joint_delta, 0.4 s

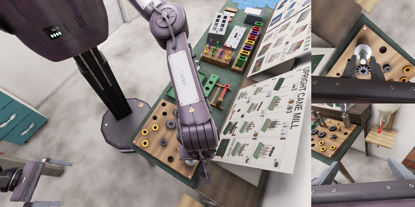R joints 51 87 -90 106 -9 23 55, 462 -284 213, 47 67 -57, 82 -57 0, 110. L joints 80 5 -114 31 -68 15 90, 629 154 141, -1 0 -100, -51 -86 0, 29. Torso joints 832. Base. Camera 680 18 766, -47 20 -86, 53 84 -9

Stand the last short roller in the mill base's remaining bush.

R500500500501500500500500 L467458470418520532481500 B500500500
